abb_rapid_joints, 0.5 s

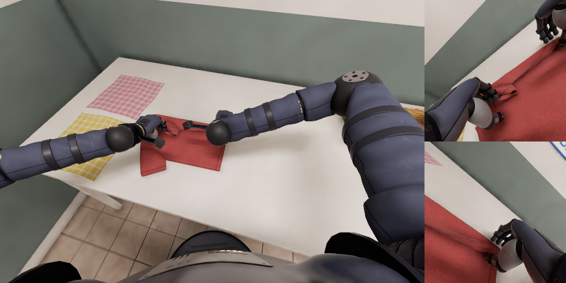R joints 85 21 -116 106 -152 87 -61, 556 -81 26, 24 -8 -97, 92 -30 25, 29, tips 15 25 124, 21 68 126, 4 69 126, -13 68 122, -29 68 110. L joints 66 54 -93 114 18 -47 72, 549 161 28, 24 -7 -97, -92 30 -25, 27, tips 15 -25 125, 21 -69 126, 3 -66 126, -13 -68 122, -28 -68 110. Torso joints 660. Base. Head -5 55. Camera 122 -6 560, 57 -5 -82, -9 -100 0
T_ROB_R: MoveAbsJ [84.9,21.4,-115.7,105.9,-152.0,86.5,-60.7], vmax, fine, tool0;
T_ROB_R: g_MoveTo 28.7;
T_ROB_R: Set_thumb [15.0,25.1,124.1];
T_ROB_R: Set_index [21.1,68.2,125.8];
T_ROB_R: Set_middle [3.7,69.4,125.9];
T_ROB_R: Set_ring [-12.8,67.8,122.0];
T_ROB_R: Set_little [-28.5,67.6,109.7];
T_ROB_L: MoveAbsJ [66.0,54.0,-92.9,114.5,17.5,-47.3,71.5], vmax, fine, tool0;
T_ROB_L: g_MoveTo 27.1;
T_ROB_L: Set_thumb [15.2,-25.4,124.7];
T_ROB_L: Set_index [21.5,-68.6,125.6];
T_ROB_L: Set_middle [3.1,-66.4,126.0];
T_ROB_L: Set_ring [-13.0,-67.6,122.0];
T_ROB_L: Set_little [-28.4,-67.8,109.7];
Set_torso [659.7];
Set_base [0.0,0.0,0.0];
Set_head [-4.9,55.0];

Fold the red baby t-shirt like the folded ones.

T_ROB_R: MoveAbsJ [87.0,24.3,-109.8,100.8,-134.2,77.4,-73.0], vmax, fine, tool0;
T_ROB_R: g_MoveTo 30.7;
T_ROB_R: Set_thumb [15.4,24.1,124.1];
T_ROB_R: Set_index [20.9,70.0,125.0];
T_ROB_R: Set_middle [3.6,70.2,125.5];
T_ROB_R: Set_ring [-12.1,69.6,121.4];
T_ROB_R: Set_little [-28.0,71.4,109.1];
T_ROB_L: MoveAbsJ [77.7,47.9,-98.0,107.2,45.1,-52.4,57.9], vmax, fine, tool0;
T_ROB_L: g_MoveTo 30.0;
T_ROB_L: Set_thumb [15.3,-24.4,124.7];
T_ROB_L: Set_index [20.6,-69.5,125.2];
T_ROB_L: Set_middle [3.9,-69.3,125.1];
T_ROB_L: Set_ring [-13.0,-69.4,122.1];
T_ROB_L: Set_little [-27.5,-71.7,109.2];
Set_torso [657.3];
Set_head [-5.0,55.0];
